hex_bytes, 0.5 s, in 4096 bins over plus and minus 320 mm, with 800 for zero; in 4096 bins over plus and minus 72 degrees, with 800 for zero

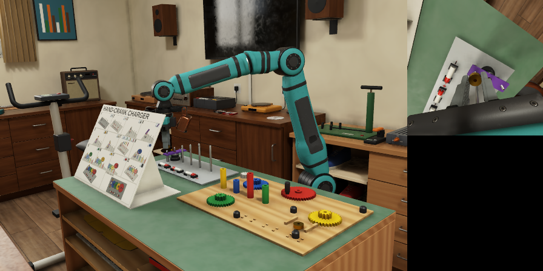R -169 365 1508, 1 100 0, 13 0 99, 24. Camera 446, -1 22 98, 100 4 0

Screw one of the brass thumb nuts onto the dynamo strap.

8037F983980080C800FF6
